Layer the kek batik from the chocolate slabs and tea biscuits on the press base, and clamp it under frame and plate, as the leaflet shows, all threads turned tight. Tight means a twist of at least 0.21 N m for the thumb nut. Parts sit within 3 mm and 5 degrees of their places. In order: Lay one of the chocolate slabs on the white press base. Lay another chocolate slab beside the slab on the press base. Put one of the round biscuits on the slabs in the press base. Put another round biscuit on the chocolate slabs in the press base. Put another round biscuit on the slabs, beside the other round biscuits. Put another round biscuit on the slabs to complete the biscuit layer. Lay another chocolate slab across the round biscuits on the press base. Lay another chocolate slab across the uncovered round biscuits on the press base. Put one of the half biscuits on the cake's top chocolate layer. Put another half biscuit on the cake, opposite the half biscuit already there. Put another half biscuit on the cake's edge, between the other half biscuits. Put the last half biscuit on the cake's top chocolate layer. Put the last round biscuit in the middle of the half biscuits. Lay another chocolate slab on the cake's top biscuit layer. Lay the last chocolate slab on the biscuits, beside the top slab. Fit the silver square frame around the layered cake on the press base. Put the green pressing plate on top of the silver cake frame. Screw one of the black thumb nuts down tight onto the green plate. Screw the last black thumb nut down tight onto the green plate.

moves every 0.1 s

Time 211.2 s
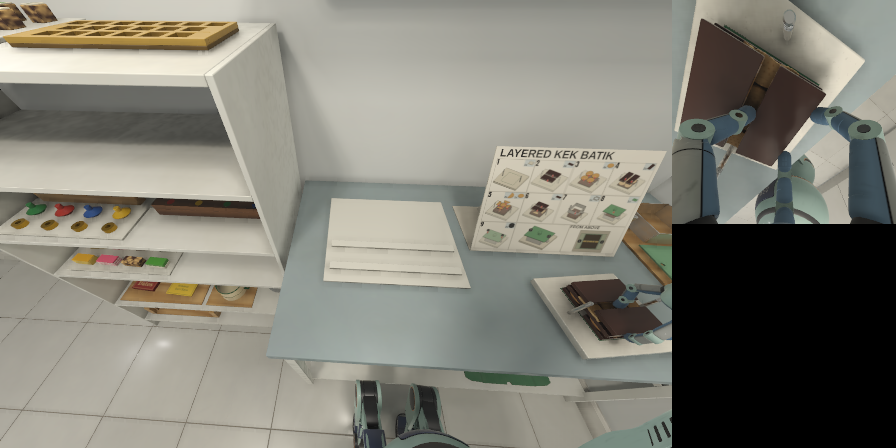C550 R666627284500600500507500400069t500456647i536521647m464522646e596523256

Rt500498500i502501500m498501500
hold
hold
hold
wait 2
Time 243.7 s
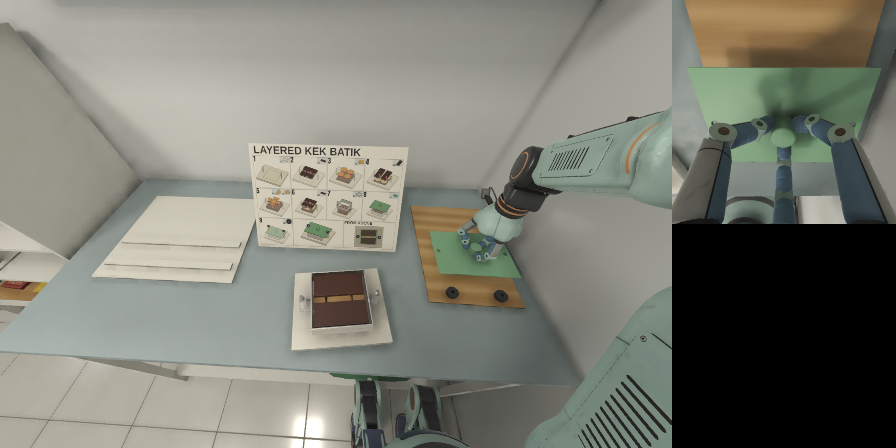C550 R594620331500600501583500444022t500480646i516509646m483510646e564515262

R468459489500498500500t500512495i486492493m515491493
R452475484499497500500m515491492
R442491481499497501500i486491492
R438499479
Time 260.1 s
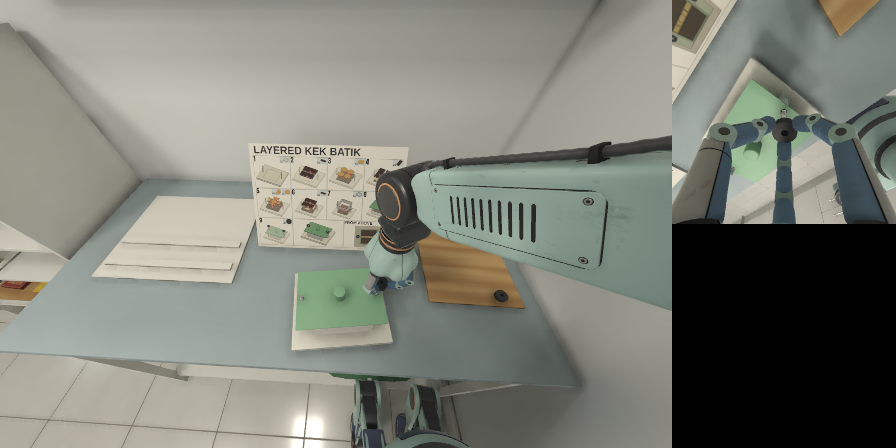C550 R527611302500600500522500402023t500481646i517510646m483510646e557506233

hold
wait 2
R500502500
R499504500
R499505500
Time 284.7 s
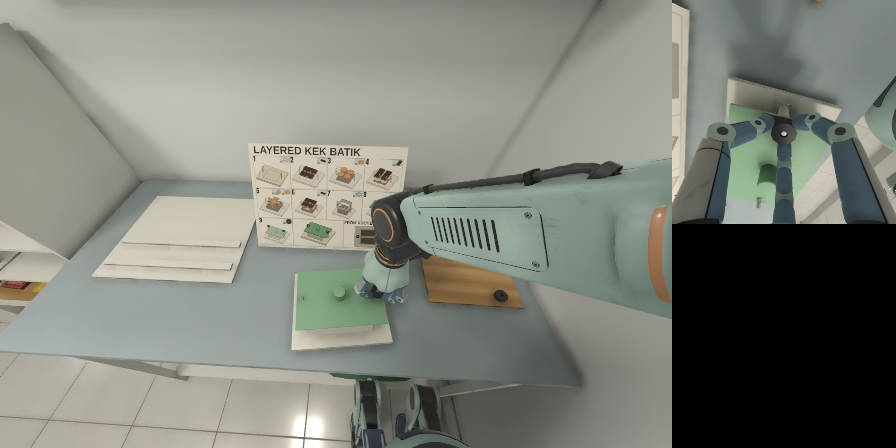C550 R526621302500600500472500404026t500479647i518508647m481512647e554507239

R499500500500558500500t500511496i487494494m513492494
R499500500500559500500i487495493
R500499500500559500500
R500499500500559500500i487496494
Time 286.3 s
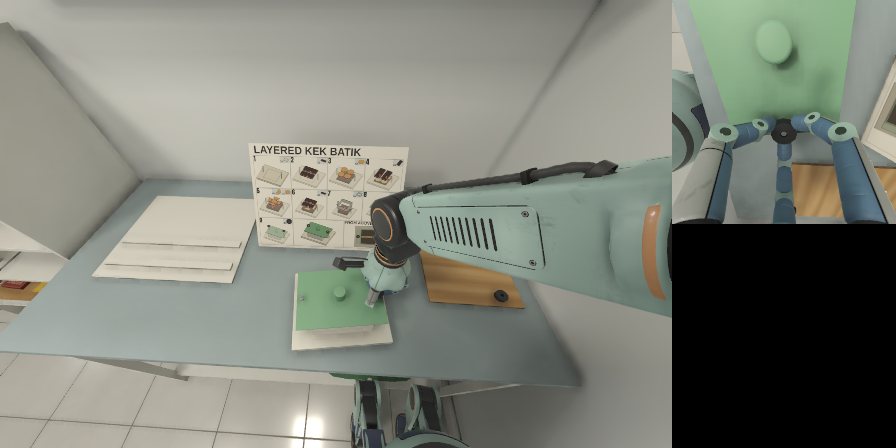C550 R526621302500600500561500580023t500481646i518508646m482511646e555507239

R502499500500559500500
R502499500500559500500i486498495
R501499499500558500500
R501499499500559499500
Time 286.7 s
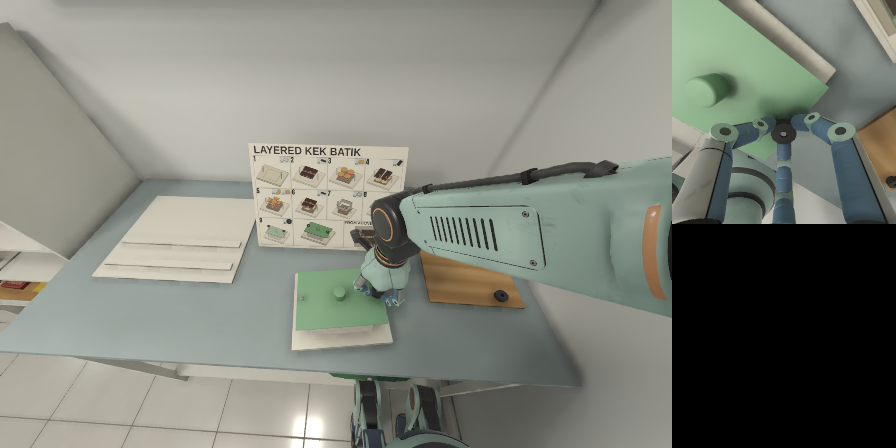C550 R526621302500600500600500504023t500481646i517508646m482511646e555507239

R501499499500559499500
R501499499500559500500
R501499499500555500500
R501499499499535500500
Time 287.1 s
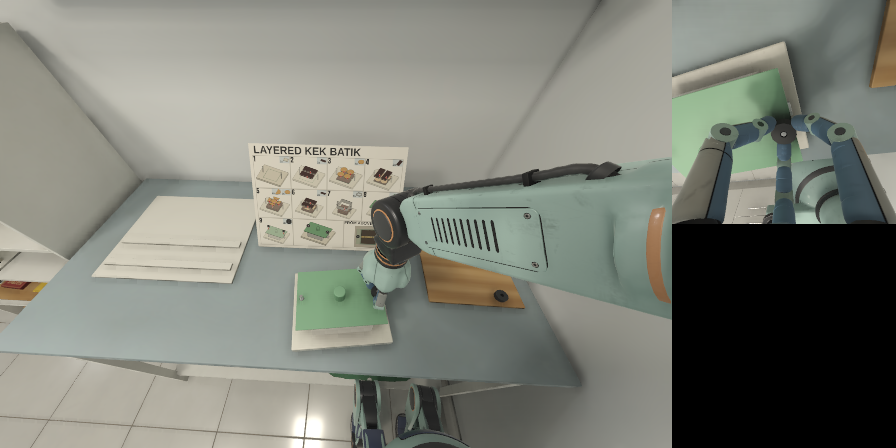C550 R526621302500600501569501427023t500481646i517508646m482510646e555507239

R500499499
hold
R500499499500500499500i487497494m512493494
hold
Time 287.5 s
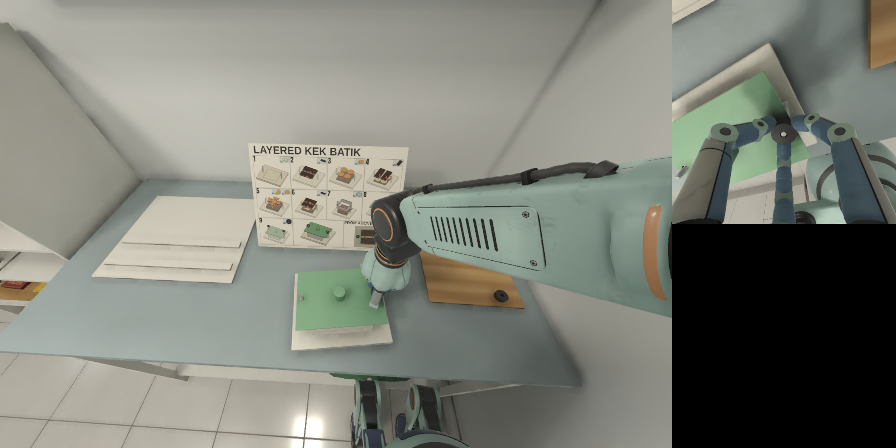C550 R526621302500600500560500420023t500481646i517508646m482510646e554507239

hold
R500499499500497500500t500507497i490498496m509495496
R500499499500491500500t500502499i497499499m503498499
R500499499500473500500t500499500i501500500m499501500
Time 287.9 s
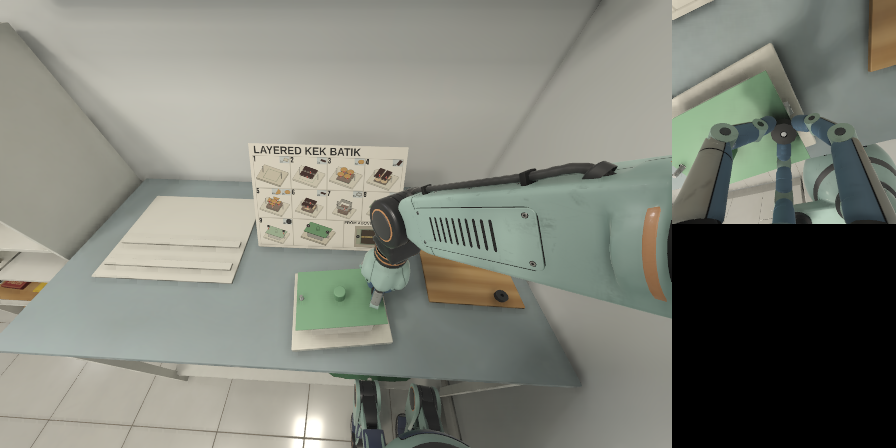C550 R526621302500600500562500422023t500481646i517509646m482511646e554507239

R500499499500454501500t500497500i503501500m498502500
R500499499500445501500t500496500i503502500m497502500
R500500499500444500500
R500500500500444500500m499500500
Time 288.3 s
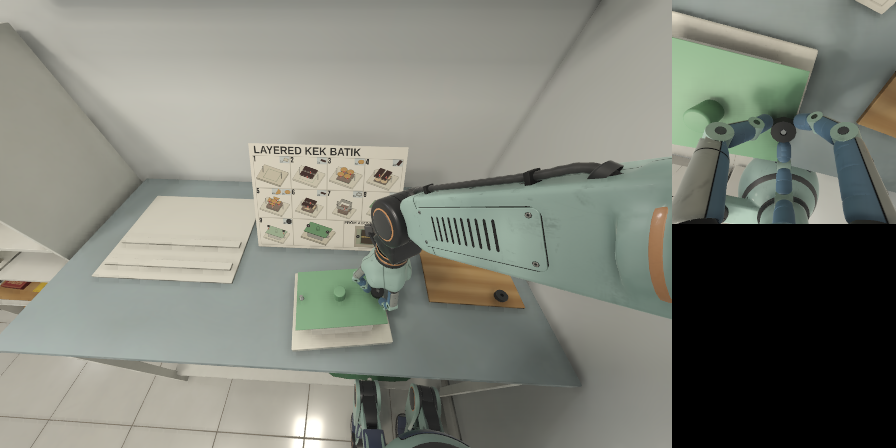C550 R526621302500600500599500488031t500476647i520510647m479512647e555507239

R500500500500445500500t500499500i501501500
R500500500500445500500i501501500
R500500500500444500500i501502500
R500500500500444501500
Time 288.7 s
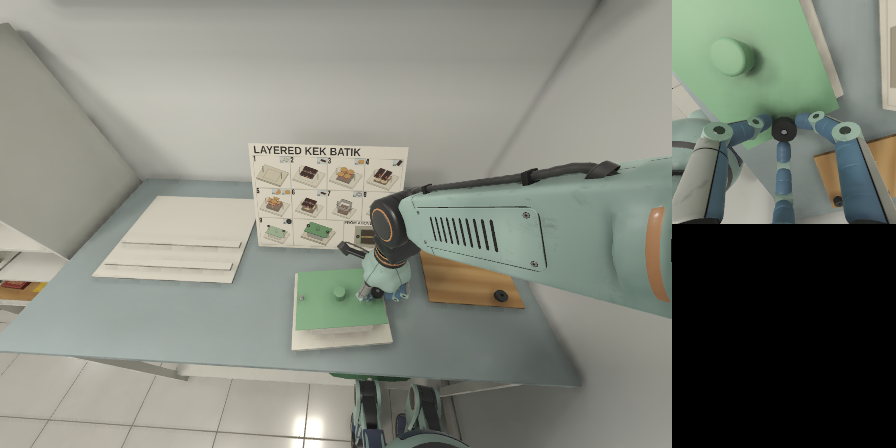C550 R526621302500600500576500565033t500476647i521511647m478512647e554507239

R500500500500444501500
R500500500500445500500
R500499500500445500500
R500499500500444501500
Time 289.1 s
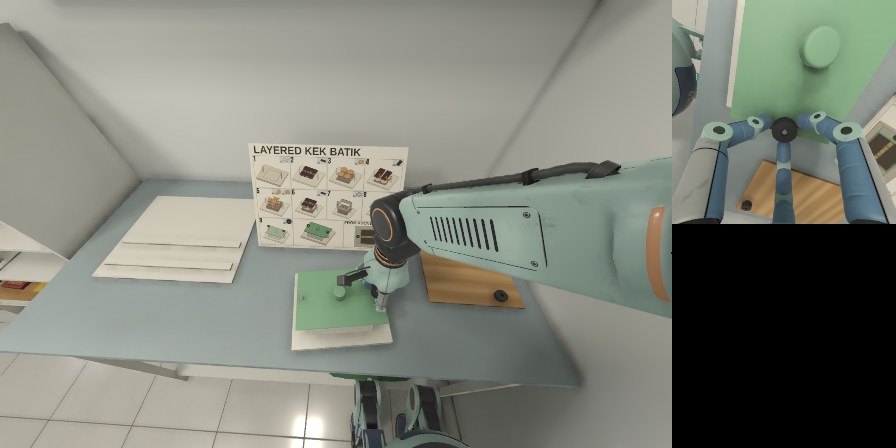C550 R526621302500600500514500599034t500475647i522512647m478512647e555507239

R500500500500444501500
R500500500501445500500
R500500501501444500500
R500500500500445500500
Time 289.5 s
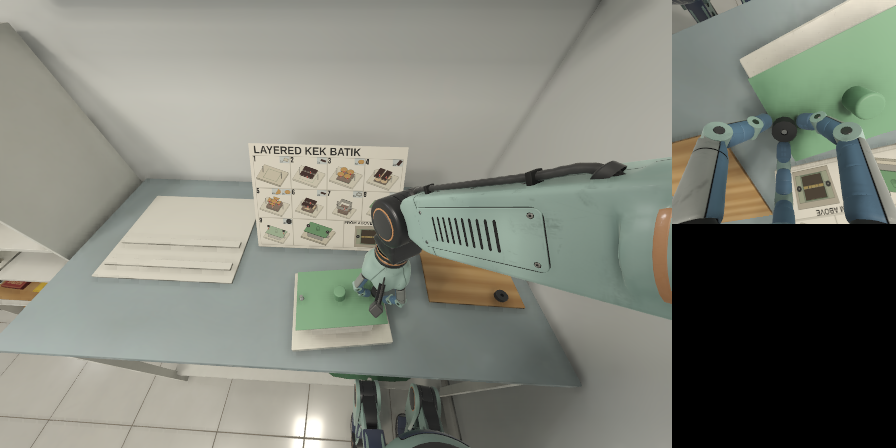C550 R526621302500600500436500577034t500475647i522512647m478512647e555507239

R500500500500444500500
R500500500500444500500
R500500500500444500500
R500500500500444500500
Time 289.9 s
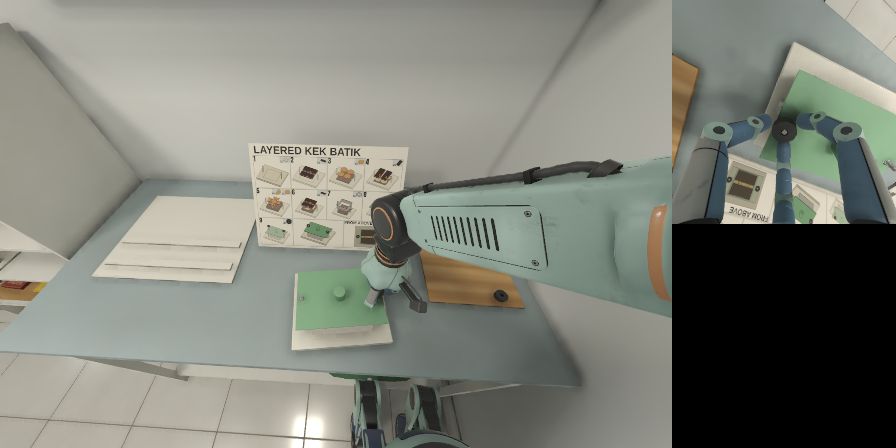C550 R526621302500600500400500505034t500475647i522512647m478512647e555507239

R500500500500444500500
R500500500501444500500
R500500500501445500500
R500500500500445500500
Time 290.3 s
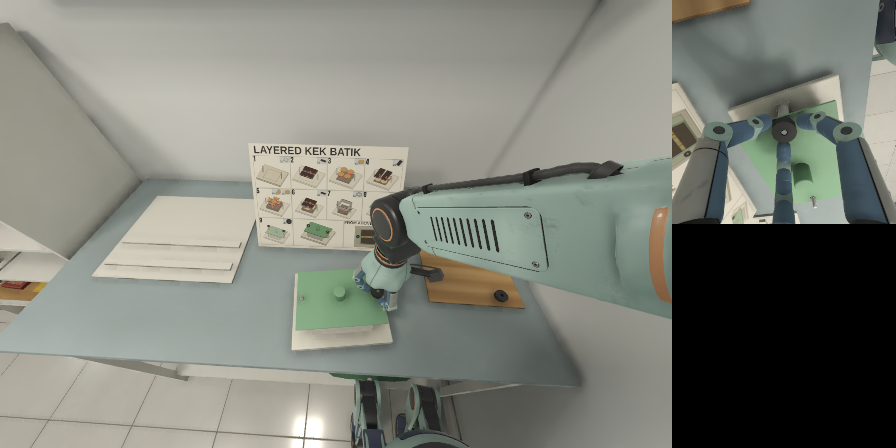C550 R526621302500600500430500429034t500475647i522512647m478512647e555507239

R500500500500444500500
R500500500500444501500
R500499500500448501500
R500499500500468500500
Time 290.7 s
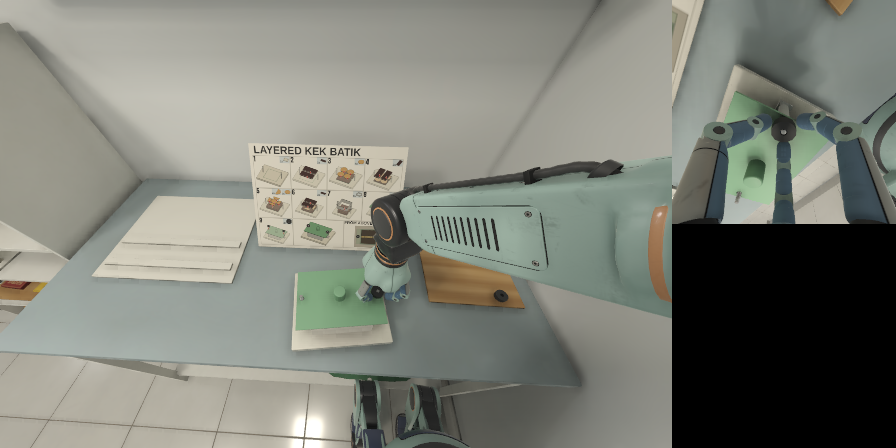C550 R526621302500600500505500400034t500475647i522512647m478512647e555507239

R500500500
R500501500500498500500
hold
hold
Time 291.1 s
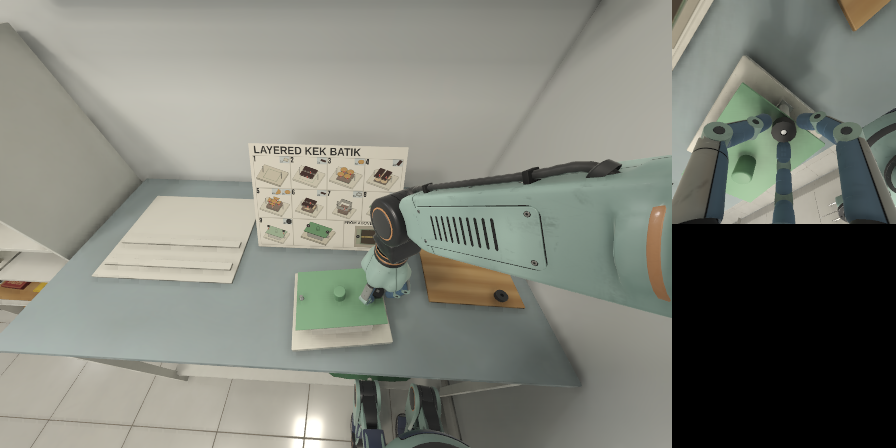C550 R526621302500600500524500403034t500475647i522512647m478512647e554507239

R500499500500502500500t500505500i495498500m505498500
R500499500500504500500
R500500500500509500500t500505500i495497500m505498500
R501501500500517500500t500500499i495497500m505497500
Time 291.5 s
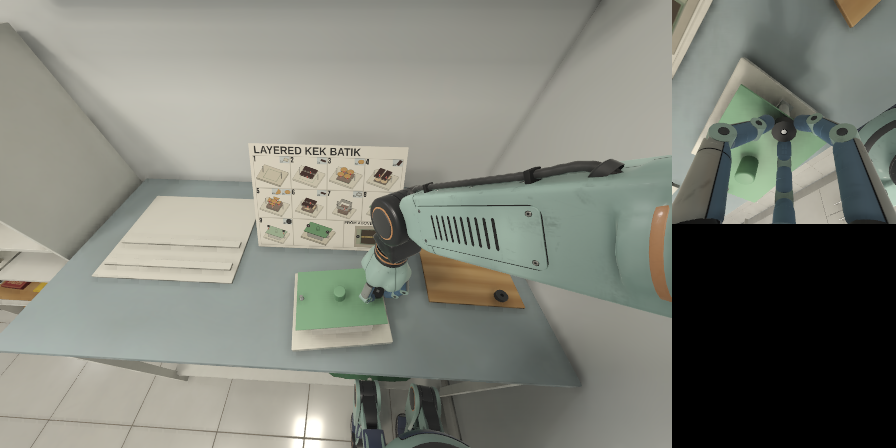C550 R526621302500600500520500402027t500479647i518511647m482511647e555507239

R501501500500532500500t500505498i494497497m506496497
R500500500500546500500t500513494i485493491m515490491
R500500501500552499500t500520490i477489485m523485484
R500500501500553499500t500520490i475488485m525483483
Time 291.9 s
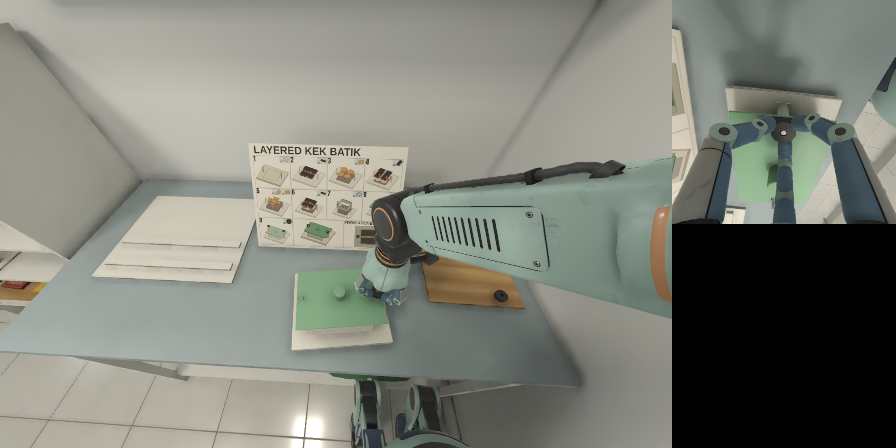C550 R526621302500600500466500406023t500481646i517509646m483511647e555507239

R500500500500552500500
R500499500500553500500t500518491i475489485
R500499501500553500500m524482483
R500500501500552500500i475490485
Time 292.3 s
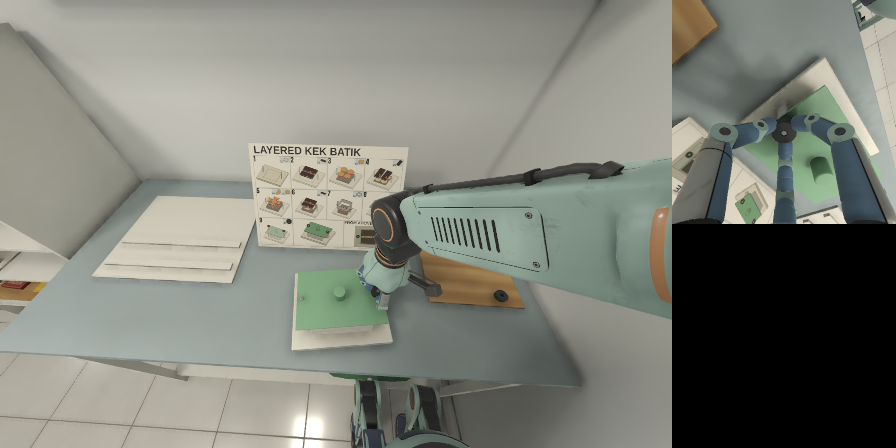C550 R526621302500600500406500466022t500482646i517508646m484512646e555507239

R500499501500553500500
R500499501499553500500
R501500502499553500500
R501500502500553500500
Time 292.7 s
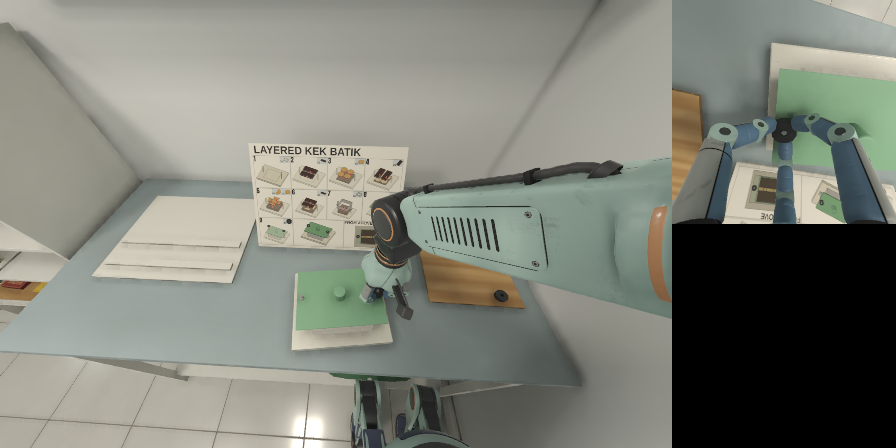C550 R526621302500600500410500543022t500482646i517508646m484511646e555507239

R501499501500553500500i474491485m523481483
R501499501500553500500
R501500501499553500500
R502500501500552500500
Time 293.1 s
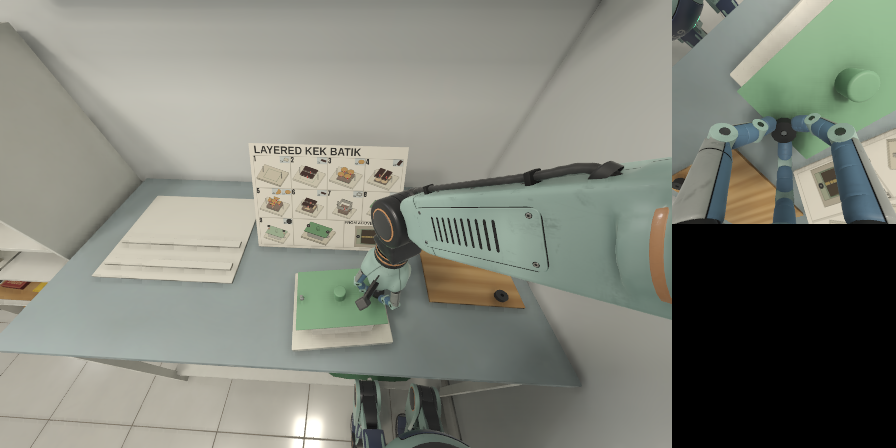C550 R526621302500600500458500591022t500482646i517508646m484511646e555507239

R502499501500553499500i474492485
R502499501500554499500
R502500501500553500500
R502500500500551500500
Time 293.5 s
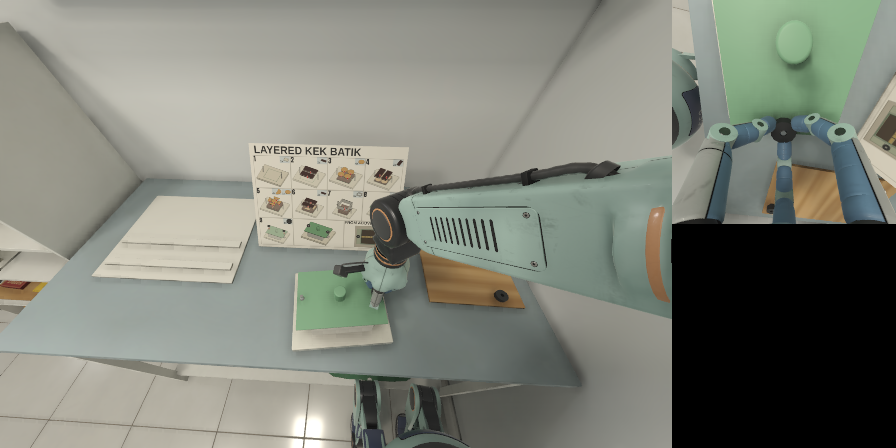C550 R526621302500600500545500589022t500481646i516508646m483510646e555507239

R502499500500541500500
R502499500500532500500i473493485m523482483
R502500500500527500500
R502500499500526500500
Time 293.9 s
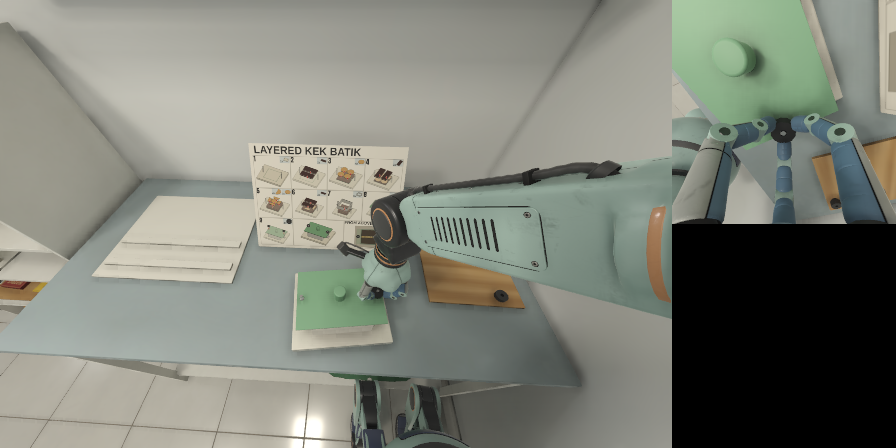C550 R526621302500600500584500555022t500481646i516508646m483510646e555507239

R502499499500526500500
R502499499499526500500
R502500499499526500500
R501500499500526499500
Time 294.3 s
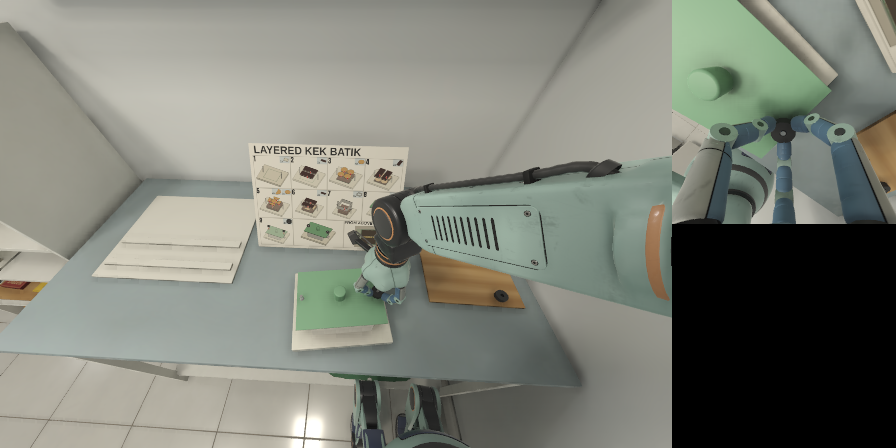C550 R526621302499600500598501519022t500481646i516508646m483510646e555507239

R501499499500526499500i474495485m523481483
R501499499500526500500
R501500499500526500500
R501499499500526500500
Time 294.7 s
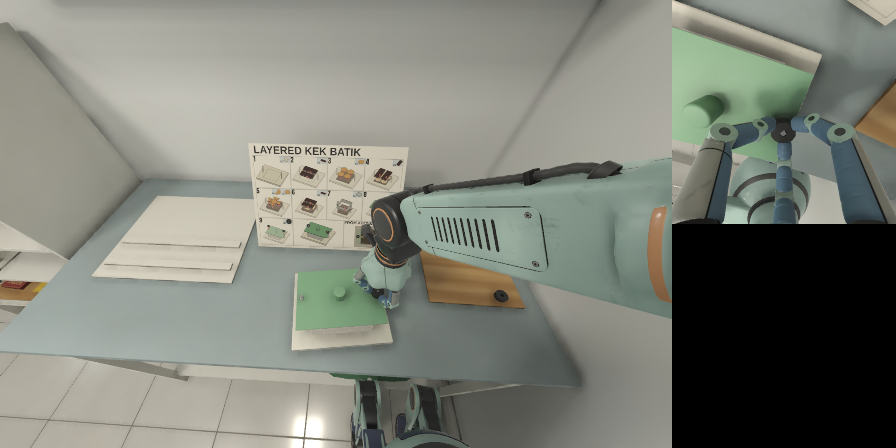C550 R526621302500600501598500480022t500481646i516508646m483511646e555507239

R501499499499519500500
R501500499499513500500
R501499499500510499500
R500499499500509499500i473495485m522479483
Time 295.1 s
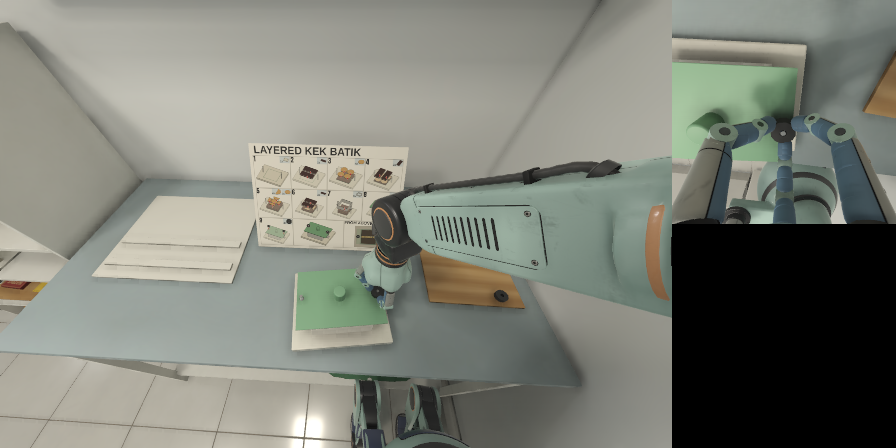C550 R526621302500600500591500459022t500481646i516509646m484511646e555507239

R500500499500509500500
R501499499500509500500
R500500500500499500500
Ri472496485m521477482
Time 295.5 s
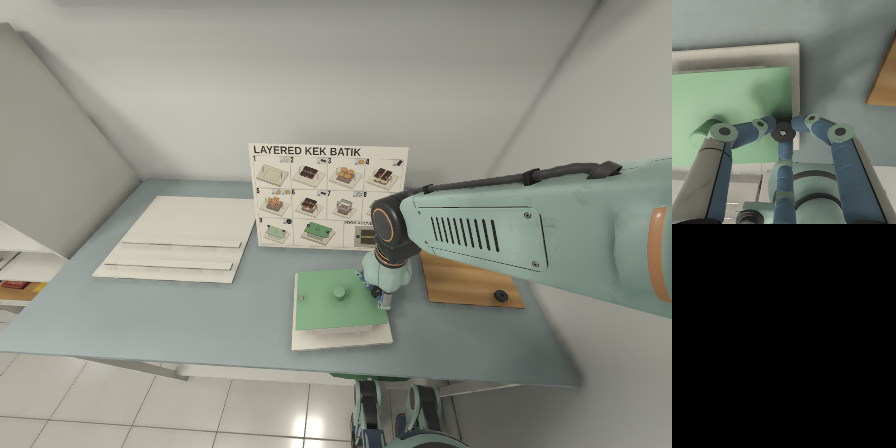C550 R526621302500600500588500453022t500481646i517509646m484511646e555507239

Rm521478483
hold
hold
Rt500516492i477494488m519481486
Rt500507497i490498496m508492495
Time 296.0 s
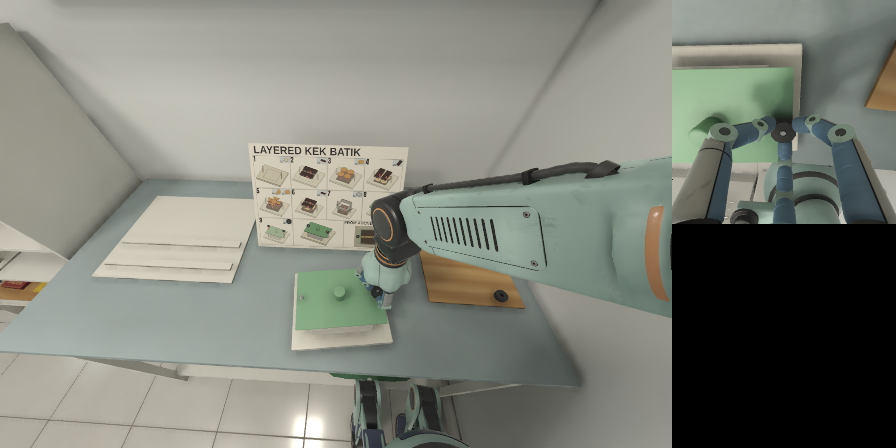C550 R526621302500600500589500455022t500481646i516510646m484511646e554507239

Rt500499500i501500500m499500500
Rt500497500i502502500m498501500
Rt500495500i503503500m496502500
Rt500493500i505504500m494502500
Rt500495500
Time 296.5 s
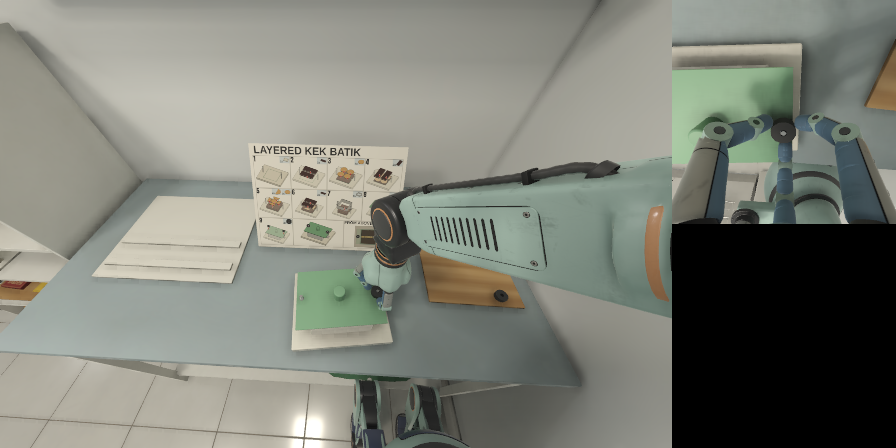C550 R526621302500600500589500454033t500475646i520512646m479514646e554507239

Rm497500500
hold
hold
R500499500
hold
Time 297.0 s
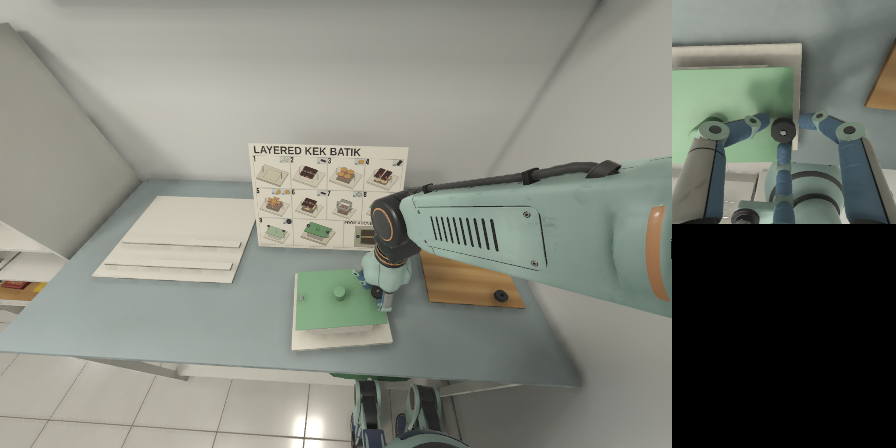C550 R526621302500600500589500454038t500473646i523514646m477514646e555507239

R500498500
R501490500
R503479500
R518474500500495500500
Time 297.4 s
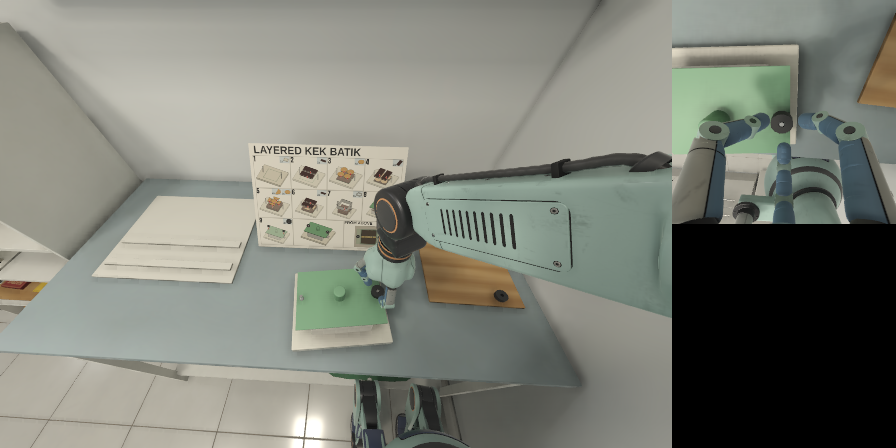C550 R528615302500600500589500455038t500473646i523514646m477514646e556506236

R537474502500489500500
R552483503500480500500
R559494503500471500500
R562500503500466499500
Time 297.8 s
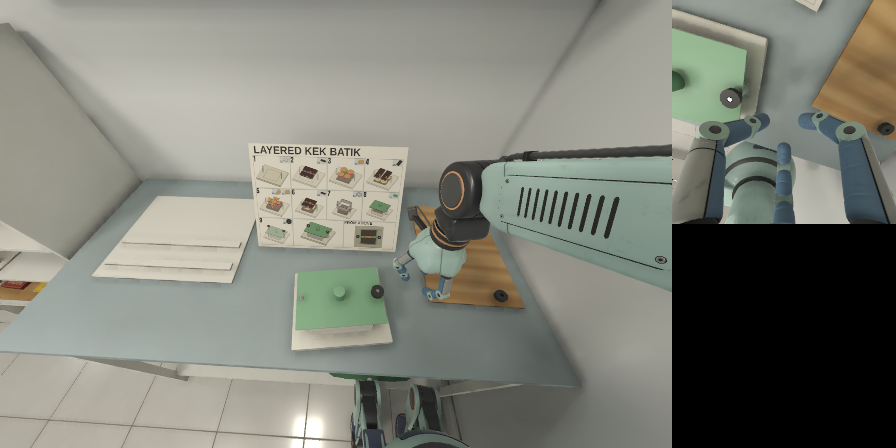C550 R547609303499600500598501481038t500473646i523514646m476514646e556505228

R563501503500464499500
R561501502500464499500
R561501502501463498500
R561501502501463498500
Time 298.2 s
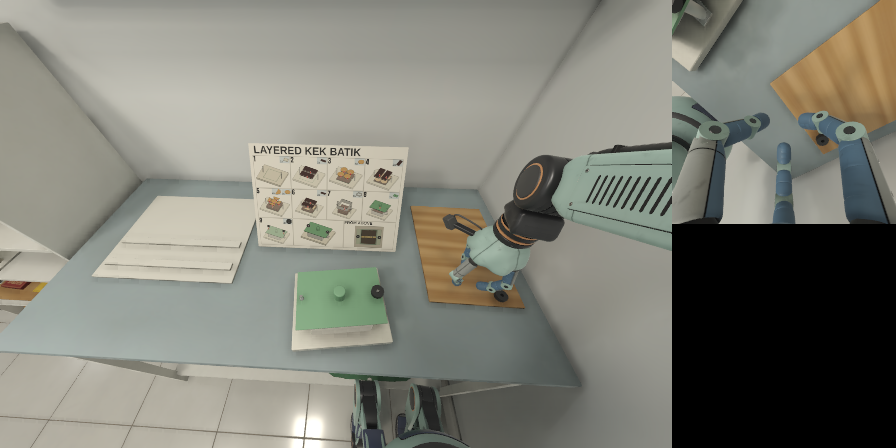C550 R576609304499600501591501541038t500473646i523514646m476514646e553505231

R562501502500463498500
R562505503500464498500
R561511503500466499500
R548525502500473499500
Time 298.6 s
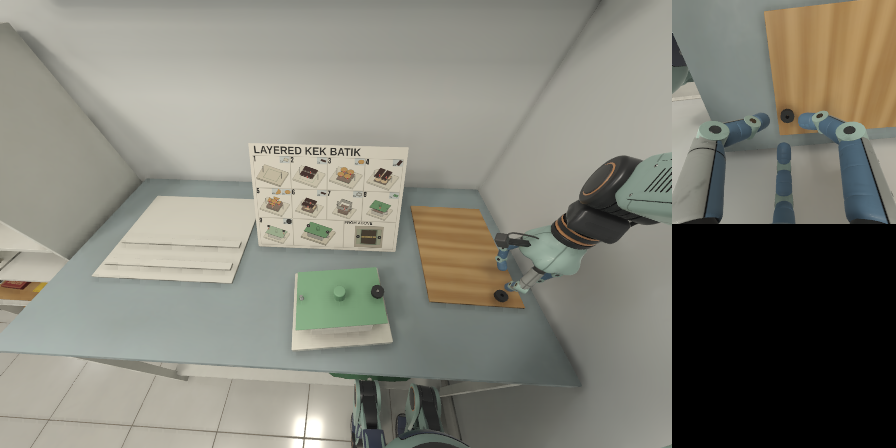C550 R599611305499600500563501577038t500473646i523514646m476514646e557508242

R530541501500482498500
R514543500500490498500
R504535500
R500520499
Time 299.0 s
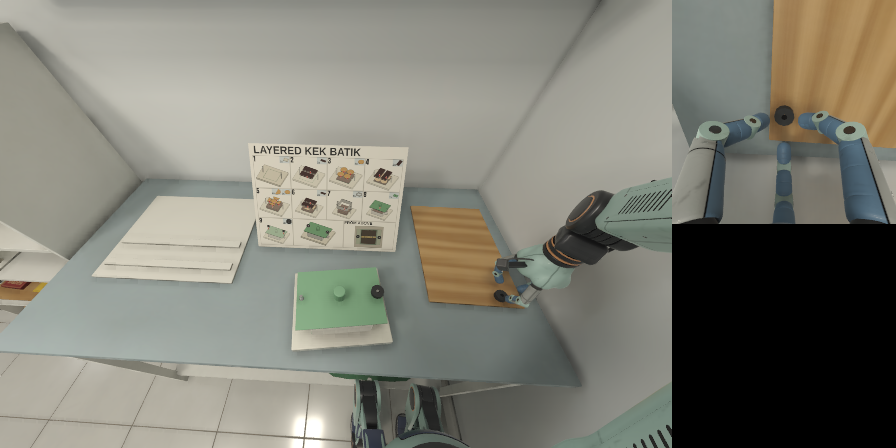C550 R607628305500600500549500587038t500473646i523514646m476514646e565511252

R500508499
hold
hold
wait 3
R499508501500495500500
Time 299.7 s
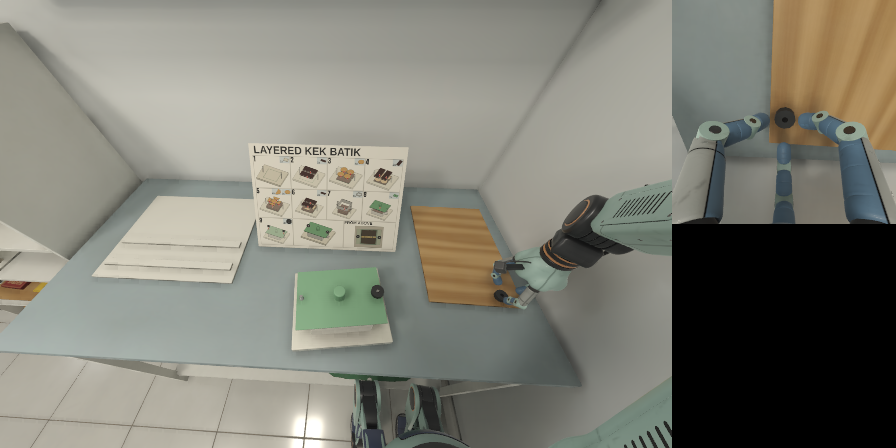C550 R607629305500600500549500587038t500473646i523514646m476514646e565512253

R499516502500491500500
R500518501500493500500
R500515500
R500509500
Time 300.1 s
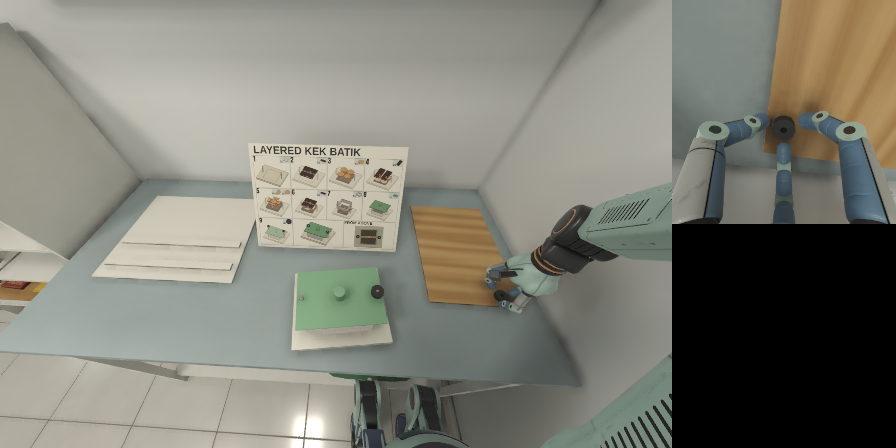C550 R607635305500600500541500591038t500473646i523514646m476514646e568514257

R500503500
hold
hold
R500500500t500504500i497498500m504498500
hold
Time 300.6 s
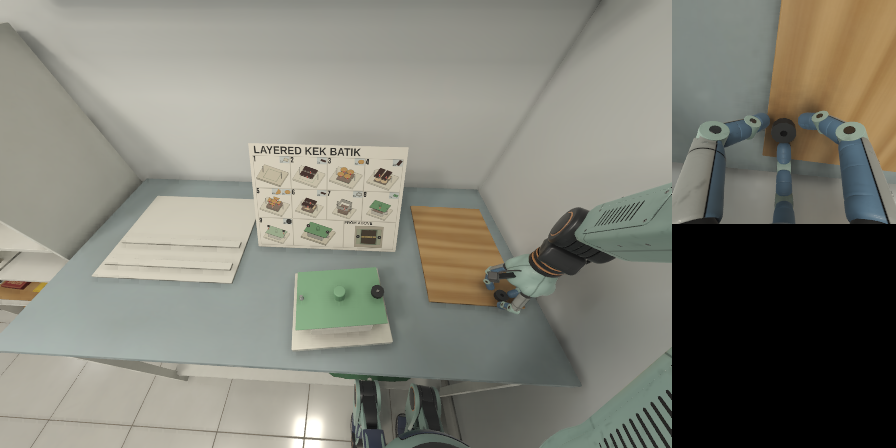C550 R607636305500600500541500591037t500474646i523513646m477513646e568514257

Rt500504500i497498500m504498500
Rt500504500i496498500m504497500
Rt500504500m504497500
Rt500504500i496498500m504497500
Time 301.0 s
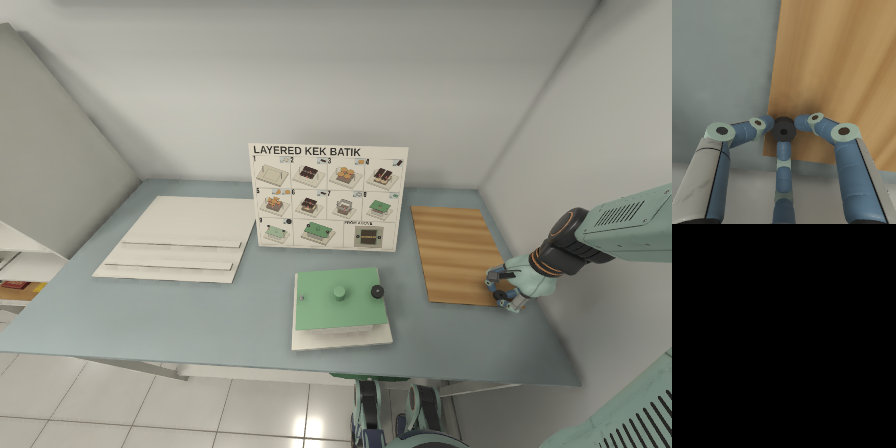C550 R607636305500600500541500591026t500479647i519511646m482510647e568514257

Rt500501500i500499500m501499499
Rt500503498i495497498m506497497
Rt500507496i491494495m510494494
Rt500510496i488493494m512493494
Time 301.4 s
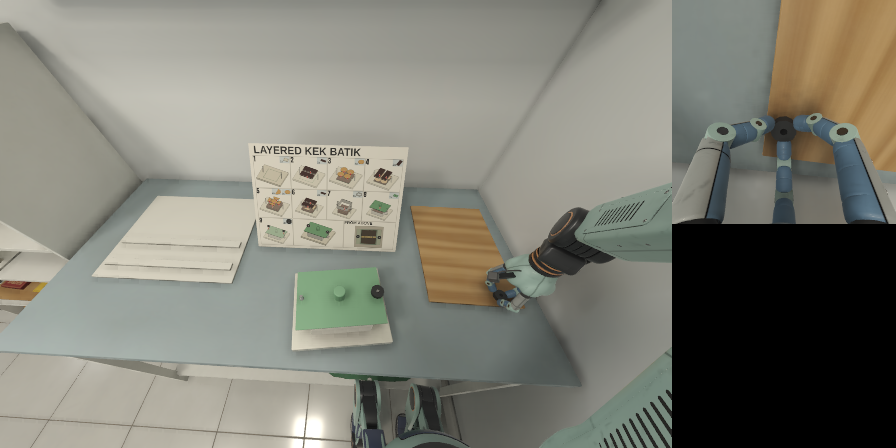C550 R607636305500600500541500591024t500480646i518510646m483510646e568514257

hold
hold
R500490500
R500478500
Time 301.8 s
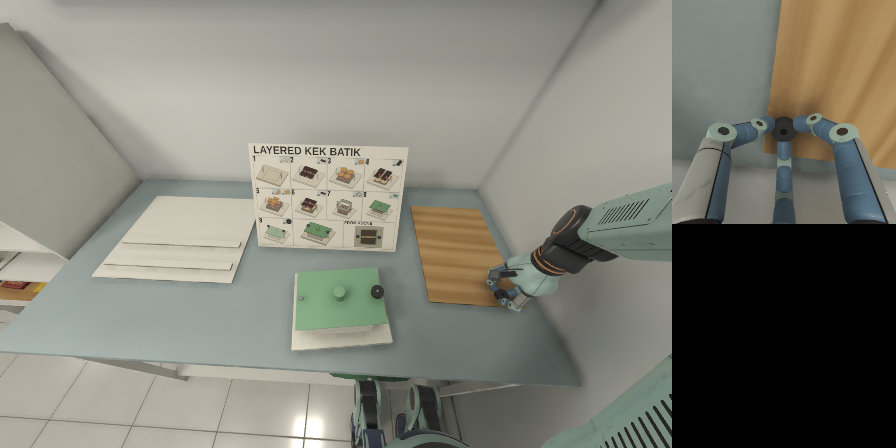C550 R607633305500600500541500591023t500480646i517510646m484510646e567513256

R500463500500498500500
R498453500500494500500
R491452500500481500500
R482457499500468500500
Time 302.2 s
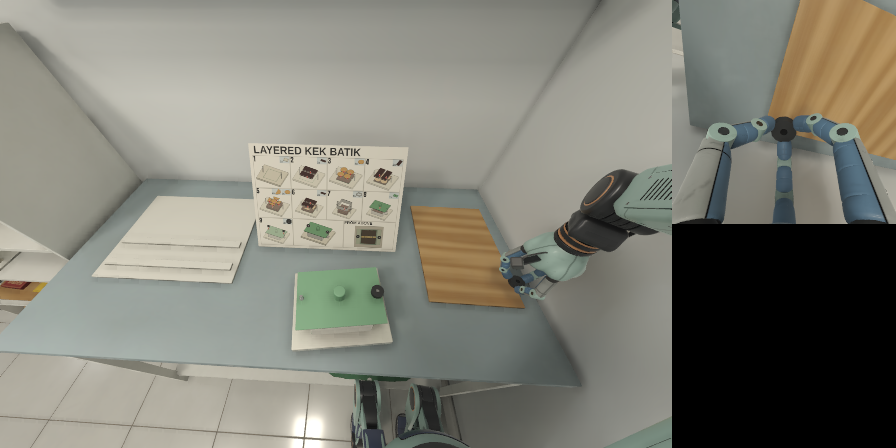C550 R604614305500600501522499598023t500480646i517510646m484510646e560509247

R469470499499462500500
R460485498499461500500
R456494498500461501500m510492495
R457498498500462501500
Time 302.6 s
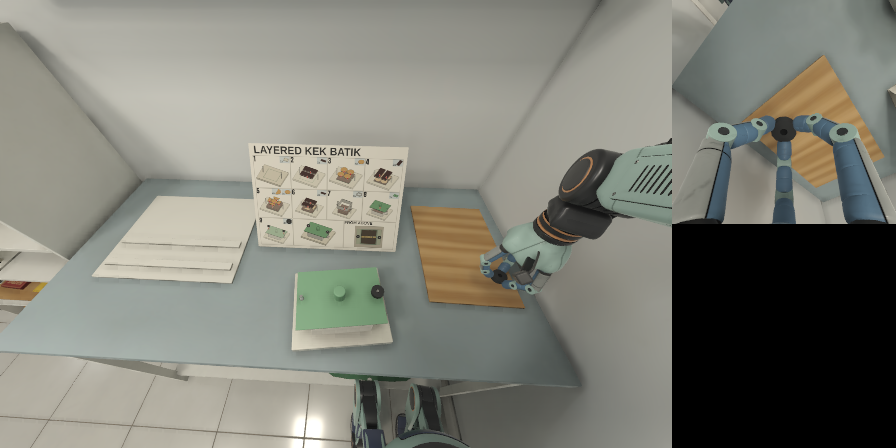C550 R590608304501600500472500596023t500480646i517510646m484510646e554506236

R457500498500461501500
R458501498500461501500
R459500498500462501500
R460500498500462501500
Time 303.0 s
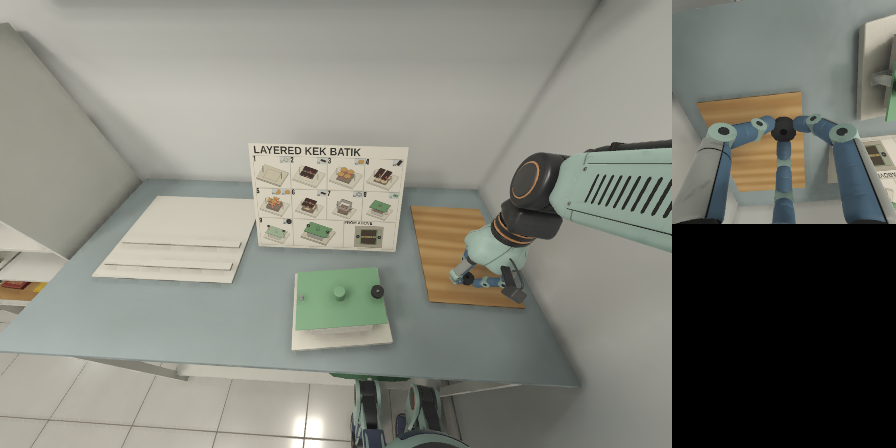C550 R570608303501600500419500559023t500480646i517510646m483509646e552505229

R461500498500461501500
R461500498500461501500
R461500498500462501500
R461501498500462501500
